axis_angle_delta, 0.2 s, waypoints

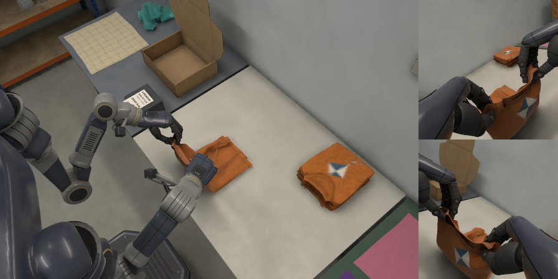R 428 -62 164, 10 38 -92, 91 33 24, 0, tips 18 47 121, 22 60 127, 4 55 124, -13 49 122, -28 51 109. L 429 63 167, 11 -38 -92, -91 32 -24, 0, tips 16 -44 122, 21 -58 125, 5 -57 124, -13 -54 122, -28 -56 110. Base. Camera 237 -507 1046, 27 48 -83, 80 -60 -8

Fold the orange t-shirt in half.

right position: 0.1 0.1 0.1; thumb: 0.4 3.5 -2.3; index: -0.3 -3.1 -1.4; middle: 0.1 -1.1 -0.6; ring: 0.0 0.0 0.0; little: 0.0 0.1 0.0
left position: -0.1 0.0 0.0; thumb: 0.1 -1.4 -0.6; index: 0.0 1.0 -0.4; middle: -0.1 0.2 -0.2; ring: 0.0 0.0 0.0; little: 0.0 0.0 0.0
base: 0.0 0.0 0.0
